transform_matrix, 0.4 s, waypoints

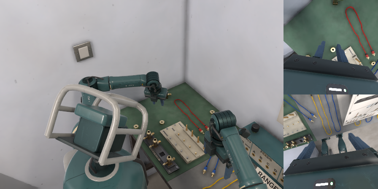R 413 -51 267, 0 0 -100, 0 -100 0, 110. L 439 490 117, 20 21 -96, 72 -69 0, 36. Base. Camera -5 -517 1096, 26 73 -64, 92 -39 -8
right matrix: 1.000 0.000 0.001 0.413 0.000 -1.000 0.001 -0.051 0.001 -0.001 -1.000 0.267; gripper: 0.110
left matrix: 0.661 0.722 0.203 0.439 0.690 -0.692 0.213 0.490 0.294 -0.001 -0.956 0.117; gripper: 0.036
base: 0.000 0.000 0.000

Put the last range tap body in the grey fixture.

right matrix: 1.000 0.000 0.000 0.413 0.000 -1.000 0.001 -0.051 0.000 -0.001 -1.000 0.267
left matrix: 0.343 0.926 0.154 0.542 0.841 -0.376 0.390 0.608 0.419 -0.004 -0.908 0.095
